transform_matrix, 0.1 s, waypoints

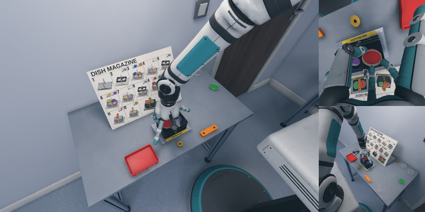R 445 355 84, 1 0 -100, 91 40 0, 49, tips 0 -32 147, 113 -37 129, 20 27 148, -19 26 147, -113 -37 129. Base. Camera 105 537 687, 57 -24 -78, -39 -92 0
matrix: -0.405 0.914 0.006 0.445 0.914 0.405 -0.002 0.355 -0.004 0.004 -1.000 0.084; gripper: 0.049; thumb: 0.000 -0.032 0.147; index: 0.113 -0.037 0.129; middle: 0.020 0.027 0.148; ring: -0.019 0.026 0.147; little: -0.113 -0.037 0.129
base: 0.000 0.000 0.000

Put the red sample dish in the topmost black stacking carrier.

matrix: -0.405 0.914 0.006 0.445 0.915 0.405 -0.002 0.355 -0.004 0.005 -1.000 0.084; gripper: 0.077; thumb: 0.000 -0.046 0.145; index: 0.113 -0.036 0.129; middle: 0.027 0.038 0.145; ring: -0.027 0.037 0.145; little: -0.114 -0.037 0.128
